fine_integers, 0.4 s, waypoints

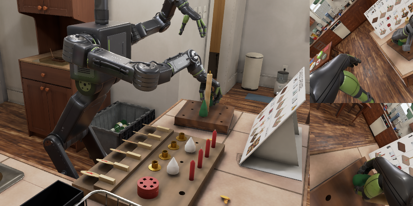R 525 94 65, 9 -17 -98, 89 46 0, 28, tips 15 24 124, 24 67 126, 6 67 125, -10 43 56, -22 42 51. L 340 341 321, 0 0 -100, -100 0 0, 96, tips 15 12 123, 21 -106 124, 4 -106 125, -13 -107 122, -28 -104 102. Base. Camera 813 -1186 563, -37 85 -37, 91 41 3
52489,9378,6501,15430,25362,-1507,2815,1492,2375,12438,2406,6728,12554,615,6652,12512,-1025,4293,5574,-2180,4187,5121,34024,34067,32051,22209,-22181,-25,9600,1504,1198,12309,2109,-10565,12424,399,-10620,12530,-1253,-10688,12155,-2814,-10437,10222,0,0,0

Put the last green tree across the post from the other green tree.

52535,9357,6380,15435,25361,-1512,3088,1479,2118,12431,2424,6971,12532,622,6855,12502,-1038,4321,5528,-2141,4183,5131,34010,34064,32057,22209,-22182,-27,9600,1504,1198,12309,2109,-10565,12424,399,-10619,12530,-1253,-10688,12155,-2814,-10437,10222,2,0,0
